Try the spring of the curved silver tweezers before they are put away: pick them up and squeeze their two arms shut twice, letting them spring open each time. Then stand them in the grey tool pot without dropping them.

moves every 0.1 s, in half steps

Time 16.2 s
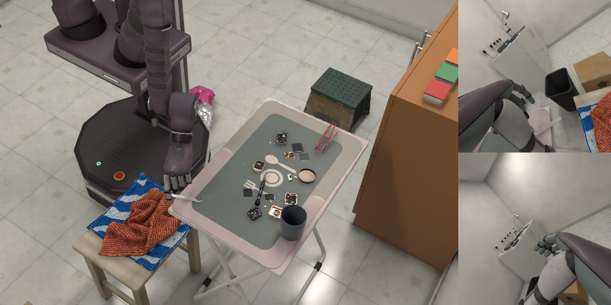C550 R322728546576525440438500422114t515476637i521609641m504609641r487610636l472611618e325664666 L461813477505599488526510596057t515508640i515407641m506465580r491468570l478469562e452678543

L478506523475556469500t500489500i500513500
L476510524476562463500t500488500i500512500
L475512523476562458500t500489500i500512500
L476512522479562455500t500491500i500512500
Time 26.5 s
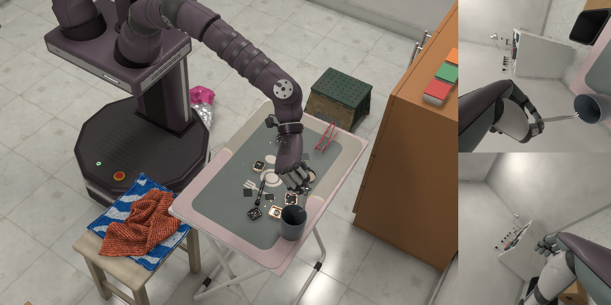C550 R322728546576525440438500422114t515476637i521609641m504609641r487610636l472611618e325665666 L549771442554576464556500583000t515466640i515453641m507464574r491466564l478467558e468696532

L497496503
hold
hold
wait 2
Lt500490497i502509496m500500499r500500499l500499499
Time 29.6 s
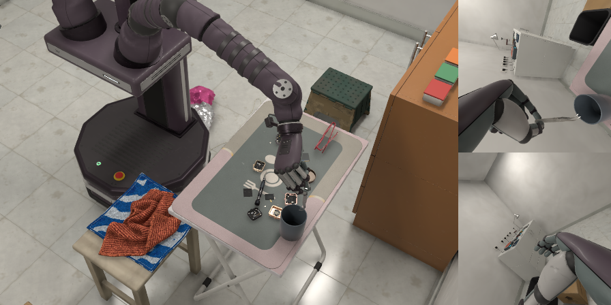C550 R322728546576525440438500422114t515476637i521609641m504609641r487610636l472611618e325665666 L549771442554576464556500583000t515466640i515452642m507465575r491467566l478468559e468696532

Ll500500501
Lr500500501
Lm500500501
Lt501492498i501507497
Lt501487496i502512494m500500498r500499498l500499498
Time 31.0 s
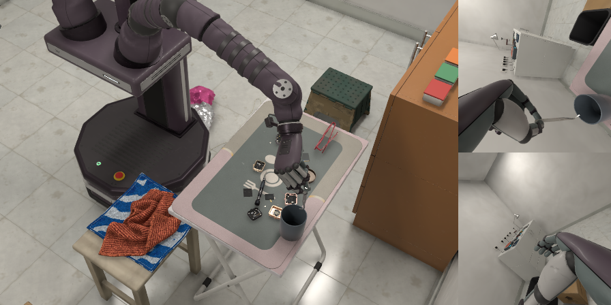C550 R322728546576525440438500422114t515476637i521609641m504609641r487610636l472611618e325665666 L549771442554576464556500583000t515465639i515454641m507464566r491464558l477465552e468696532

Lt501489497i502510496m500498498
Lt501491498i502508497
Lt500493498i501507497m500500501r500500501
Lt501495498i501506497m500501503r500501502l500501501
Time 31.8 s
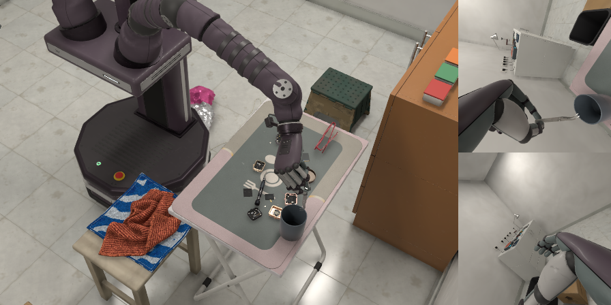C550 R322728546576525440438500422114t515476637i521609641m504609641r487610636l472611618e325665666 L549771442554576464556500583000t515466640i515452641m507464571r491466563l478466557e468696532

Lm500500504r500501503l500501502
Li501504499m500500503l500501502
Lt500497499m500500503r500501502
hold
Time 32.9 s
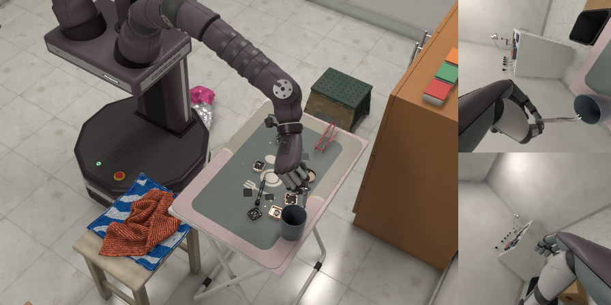C550 R322728546576525440438500422114t515476637i521609641m504609641r487610636l472611618e325665666 L549772442554576464556500583000t515467640i515452641m507465576r491467567l478467560e468696532

L501534504489500506500
L502550506489500506500t500496499i500505498
L500560503489500506500
L500566503
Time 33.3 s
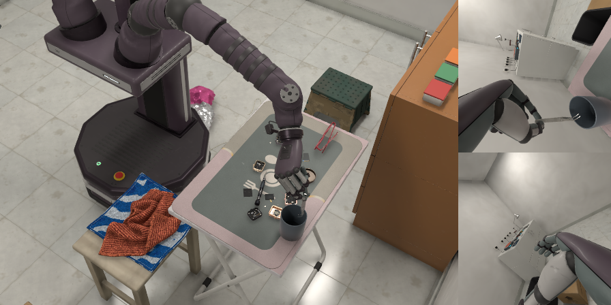C550 R322728546576525440438500422114t515476637i521609641m504609641r487610636l472611618e325665666 L549779442551576460556507583000t515466640i515452641m507465576r491467566l478468559e472698532

L500568503
L500568503
L500568503
L500554503
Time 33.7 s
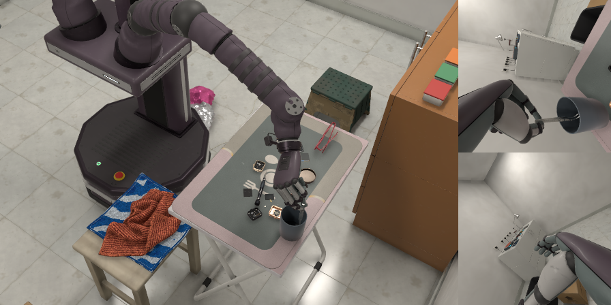C550 R322728546576525440438500422114t515476637i521609641m504609641r487610636l472611618e325665666 L549790442551576458555508583000t515466640i515452641m507465576r491467566l478468559e475703531

L500538503e506524488
L500524503
L500518503
L498514501
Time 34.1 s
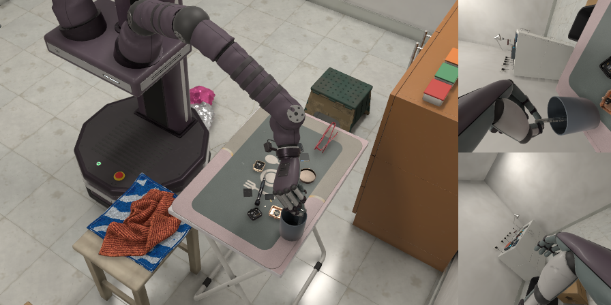C550 R322728546576525440438500422114t515476637i521609641m504609641r487610636l472611618e325665666 L549796442551576458555508583000t515466640i515452641m507465576r491467566l478468559e476707529

L500510503
hold
hold
hold
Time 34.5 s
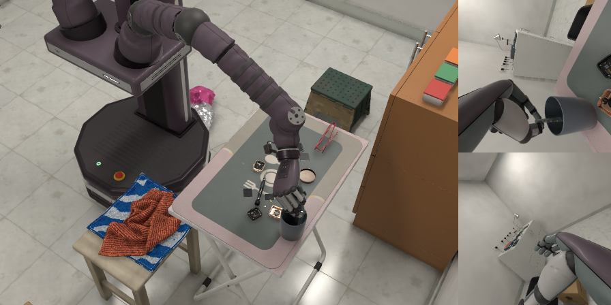C550 R322728546576525440438500422114t515476637i521609641m504609641r487610636l472611618e325665666 L549798442551576458555508583000t515466640i515452641m507465576r491467566l478468559e476707529

hold
Lt500498500i500503499
Lt501500500i500501500
Lt500502500i500498500
Lt500504500i500496500
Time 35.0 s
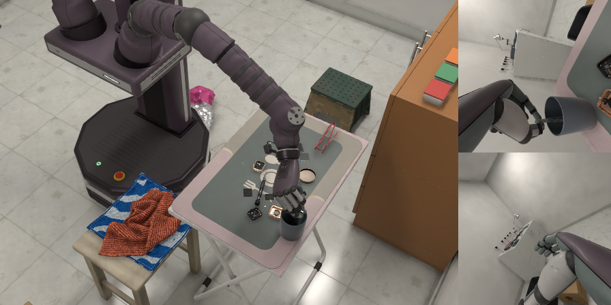C550 R322728546576525440438500422114t515476637i521609641m504609641r487610636l472611618e325665666 L549798442551576458555508583000t515468640i515451642m507465576r491467566l478468559e476707529

Lt500510499i500488499m500500501r500500501l500500501
Lt501519499i500478499m500500502r500500502l500501502
Lt500514500i500483500m499500503r500501503l500501503
Li500491500m499500503
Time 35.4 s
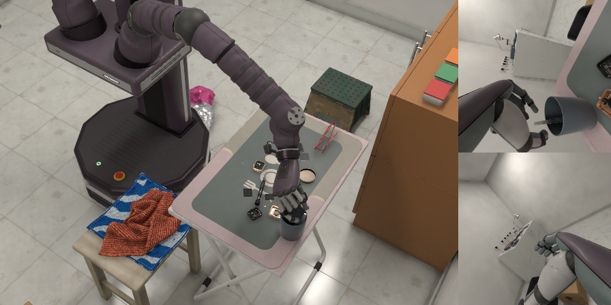C550 R322728546576525440438500422114t515476637i521609641m504609641r487610636l472611618e325665666 L549798442551576458555508583023t515485640i515431641m507465578r491468569l478468562e476707529

Li500499500
Lm500500501r500500501
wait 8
L500494503
L497488505
L490476510
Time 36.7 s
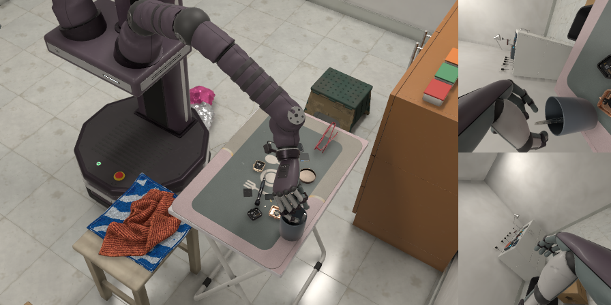C550 R322728546576525440438500422114t515476637i521609641m504609641r487610636l472611618e325665666 L548797443551576458555508583023t515486640i515430641m506465580r491468570l478468562e476707529

L483464517
L473446524
L464432532
L454416539
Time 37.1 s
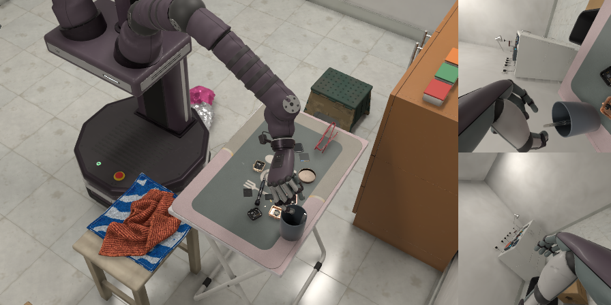C550 R322728546576525440438500422114t515476637i521609641m504609641r487610636l472611618e325665666 L544789446551575458555509583023t515486640i515431641m506465580r491468570l478468562e473699532

L448406544
L448406544
L453416540
L462434533
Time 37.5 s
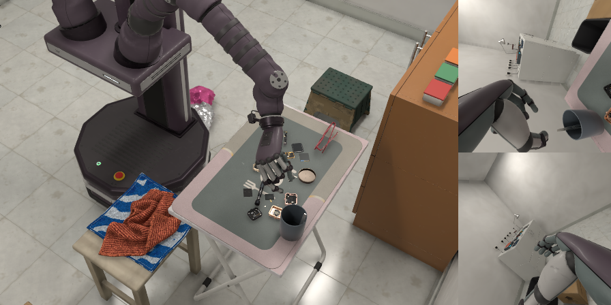C550 R322728546576525440438500422114t515476637i521609641m504609641r487610636l472611618e325665666 L536775453551575458556509583023t515486640i515431641m506465580r491468570l478468562e468685542

L473454524
L484470515
hold
hold
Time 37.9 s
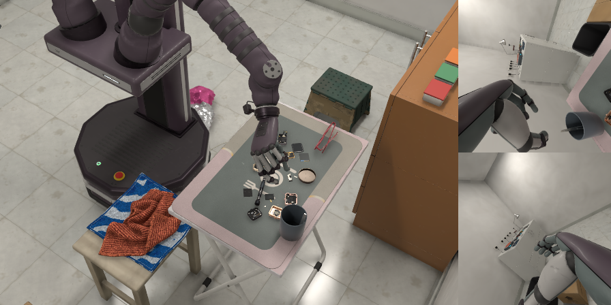C550 R322728546576525440438500422114t515476637i521609641m504609641r487610636l472611618e325665666 L534770455551575458555508583023t515486640i515431641m506465580r491468570l478468562e466680547

hold
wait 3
L497496500
hold
hold
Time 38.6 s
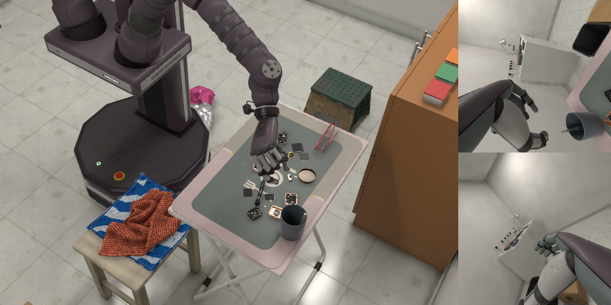C550 R322728546576525440438500422114t515476637i521609641m504609641r487610636l472611618e325665666 L533770455551576458555508583023t515486640i515431641m506465580r491468570l478468562e466680547

hold
L500498503
hold
hold
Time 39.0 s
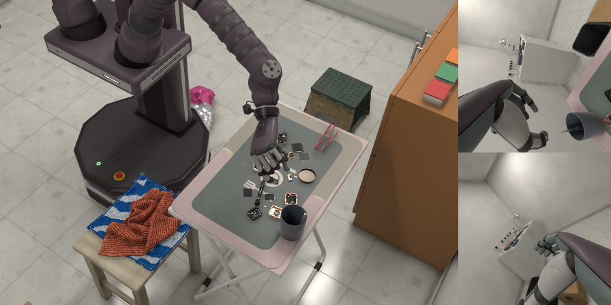C550 R322728546576525440438500422114t515476637i521609641m504609641r487610636l472611618e325665666 L533770455551576458555508583023t515486640i515431641m506465580r491468570l478468562e466680547

hold
hold
hold
hold
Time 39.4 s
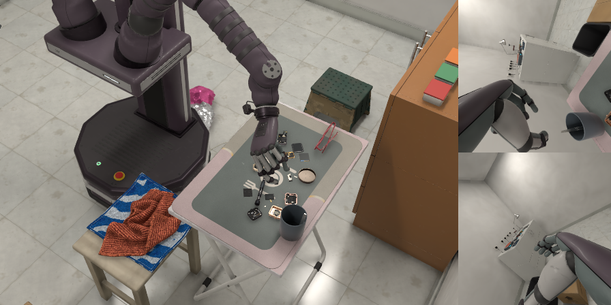C550 R322728546576525440438500422114t515476637i521609641m504609641r487610636l472611618e325665666 L533770455551576458555508583023t515486640i515431641m506465580r491468570l478468562e466680547

done
